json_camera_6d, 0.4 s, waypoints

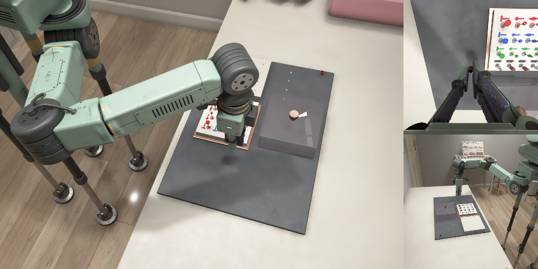R 73 18 879, 6 55 83, 31 -80 51, 7. Base. Camera 1628, -6 -55 -83
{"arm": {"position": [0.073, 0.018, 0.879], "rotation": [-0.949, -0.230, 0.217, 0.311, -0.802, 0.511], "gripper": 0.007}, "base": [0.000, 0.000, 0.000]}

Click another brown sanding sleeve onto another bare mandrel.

{"arm": {"position": [0.107, -0.027, 0.914], "rotation": [-0.949, -0.227, 0.220, 0.310, -0.804, 0.507], "gripper": 0.000}, "base": [0.000, 0.000, 0.000]}
